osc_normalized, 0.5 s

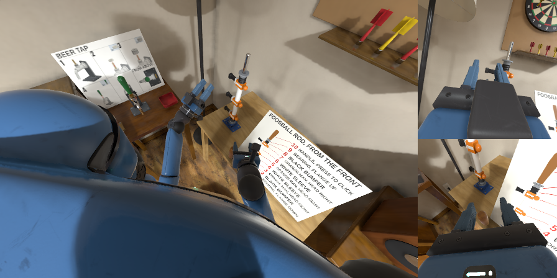R 396 3 181, 82 27 -50, 33 -94 3, 55. L 532 235 323, 81 -31 49, -39 -92 6, 37. Base. Camera 89 27 731, 44 20 -87, 41 -91 0

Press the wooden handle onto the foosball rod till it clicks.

[-0.090, 0.109, -0.234, 0.038, 0.016, 0.227, -0.16, -0.050, 0.329, -0.082, -0.061, 0.045, 0.132, 0.20, 0.000, 0.000, 0.000]
